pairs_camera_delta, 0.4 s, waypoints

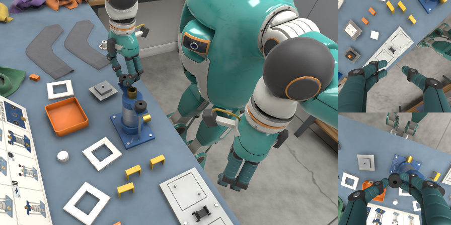R -127 -103 672, -12 65 75, 76 54 -35, 21, tips 0 -20 144, 12 18 146, -12 18 146. L 117 103 446, -12 65 75, 32 -69 65, 30, tips 0 24 145, 12 -24 147, -12 -24 147. Base. Camera 629, 12 -65 -75

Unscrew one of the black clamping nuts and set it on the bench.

R: position x=+0 y=-3 z=-3 rotation rx=+6.1 ry=-33.1 rz=-38.0 grip=-14 thumb thumb_x=+0 thumb_y=+31 thumb_z=-17 index index_x=+0 index_y=-25 index_z=-12 middle middle_x=+0 middle_y=-24 middle_z=-11 | L: position x=+1 y=+0 z=+0 grip=+1 thumb thumb_x=+0 thumb_y=+1 thumb_z=+0 index index_x=+0 index_y=+0 index_z=+0 middle middle_x=+0 middle_y=+0 middle_z=+0 | base forward=+0 left=+0 turn_left=+0.0
